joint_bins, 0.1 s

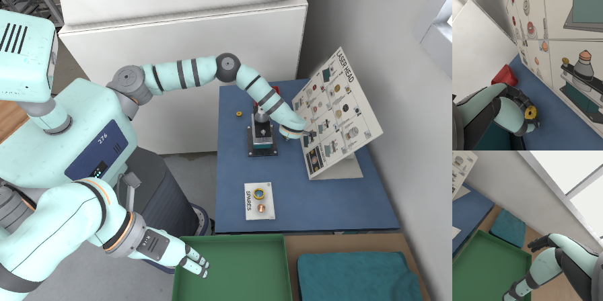R joints 119 71 -77 117 -125 99 -136, 480 -139 351, 0 0 -100, 100 0 0, 81, tips 13 -10 103, 18 89 104, 3 90 105. L joints 87 58 -109 63 -126 101 -71, 542 459 19, -1 0 -100, 41 -91 0, 21, tips 12 -23 104, 18 -57 105, 3 -57 105. Torso joints 224. Base. Camera 636 -160 801, -32 48 -82, 91 41 -11

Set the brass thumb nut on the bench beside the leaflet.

128 128 128 128 128 128 128 255 128 128 128 128 128 128 128 128 128 127 127 128 127 128 128 128 20 128 128 128 128 128 128 128 128 128 128 128 128 128
